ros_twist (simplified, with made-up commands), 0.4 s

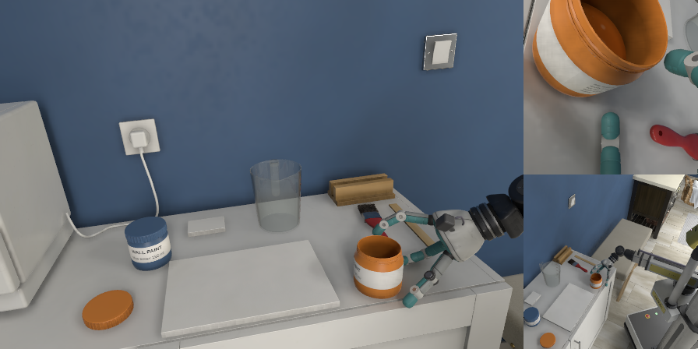R 316 568 35, -30 79 -53, 86 47 20, 109, tips 0 -98 139, 48 28 147, -30 17 147. Camera -285 402 461, 73 56 -38, 58 -81 -8

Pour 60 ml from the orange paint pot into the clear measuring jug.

twist: {linear: {x: -0.035, y: 0.052, z: 0.000}, angular: {x: 0.00, y: 0.00, z: 0.00}}
gripper: {position: 0.109}
thumb: {thumb_x: 0.000, thumb_y: 0.000, thumb_z: 0.000}
index: {index_x: 0.000, index_y: 0.000, index_z: 0.000}
middle: {middle_x: 0.000, middle_y: 0.000, middle_z: 0.000}
